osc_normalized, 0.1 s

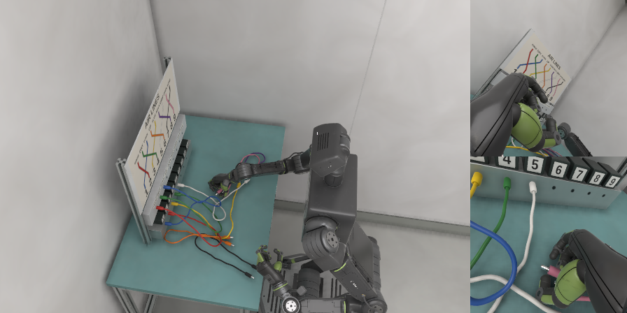R 504 -186 0, 17 29 -94, 87 -49 0, 17, tips 18 24 107, 17 69 108, 7 44 74, -10 40 66, -22 39 60. L 208 181 249, 8 -99 9, -87 -11 -49, 17, tips 17 -25 106, 17 -69 108, 6 -44 75, -10 -40 66, -21 -39 59. Base. Camera 167 995 1746, 13 -63 -77, -98 -18 -2

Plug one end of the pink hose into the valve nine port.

[-0.003, -0.017, 0.007, 0.000, 0.000, 0.000, 0.66, 0.000, 0.000, 0.000, 0.000, 0.000, 0.000, 0.000, 0.000, 0.000, 0.000, 0.000, 0.000, 0.000, 0.000, 0.000, 0.003, 0.000, -0.001, 0.000, 0.000, 0.000, 0.65, 0.000, 0.000, 0.000, 0.000, 0.000, 0.000, 0.000, 0.000, 0.000, 0.000, 0.000, 0.000, 0.000, 0.000, 0.000, 0.000, 0.000, 0.000]
